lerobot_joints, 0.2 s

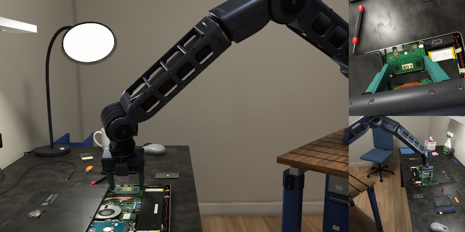R joints -78 60 -24 77 -3 53 111, 586 633 37, 30 -29 -91, -71 -71 0, 74. Camera -171 1189 395, 70 -70 -17, -71 -71 -1
{"j1.pos": -78.1, "j2.pos": 60.4, "j3.pos": -24.0, "j4.pos": 77.2, "j5.pos": -3.2, "j6.pos": 53.2, "j7.pos": 111.4, "grip.pos": 67}

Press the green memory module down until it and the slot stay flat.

{"j1.pos": -74.6, "j2.pos": 57.6, "j3.pos": -20.0, "j4.pos": 78.9, "j5.pos": 0.0, "j6.pos": 50.6, "j7.pos": 107.8, "grip.pos": 31}
